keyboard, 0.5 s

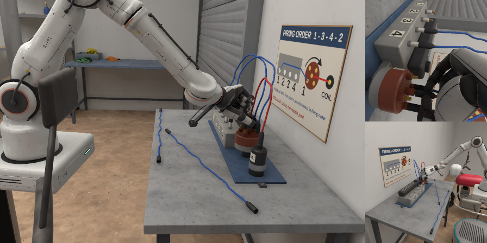R 271 328 963, 84 55 0, 5 -9 100, 0, tips 22 51 153, 26 81 156, 9 64 89, -15 61 79, -32 60 72. Base. Camera 474, 1 33 94, 100 -4 0

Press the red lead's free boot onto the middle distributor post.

> f8 s1 i1 x1
